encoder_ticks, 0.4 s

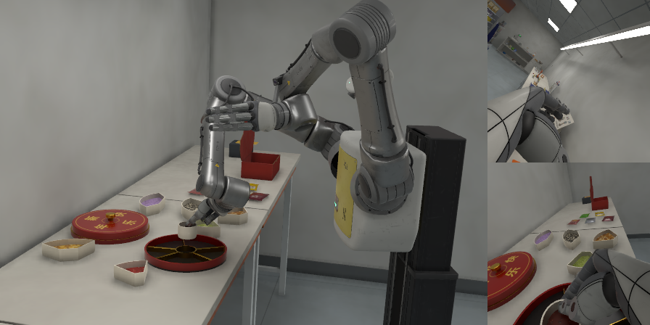R joints 112 28 -114 108 -98 97 39, 550 -135 95, 68 -15 -71, -26 -96 -5, 0, tips 18 45 134, 18 56 135, 7 49 66, -12 47 59. L joints 159 61 -117 139 -114 106 21, 490 226 478, 99 -2 -13, -4 -99 -14, 104, tips 9 10 133, 25 -112 135, 6 -113 135, -11 -113 131. Torso joints 666. Base. Camera 487 1536 670, -5 -97 -22, -100 4 4
3318,2366,751,3276,935,3154,2487,0,18,45,134,18,56,135,7,49,66,-12,47,59,3854,2737,712,3625,753,3257,2292,104,9,10,133,25,-112,135,6,-113,135,-11,-113,131,666,0,0,2048

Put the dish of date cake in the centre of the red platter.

3317,2369,750,3278,932,3152,2487,0,19,64,126,22,36,126,7,49,67,-12,47,60,3853,2738,712,3625,753,3257,2292,104,9,10,133,25,-112,135,6,-113,135,-11,-113,131,666,0,0,2048
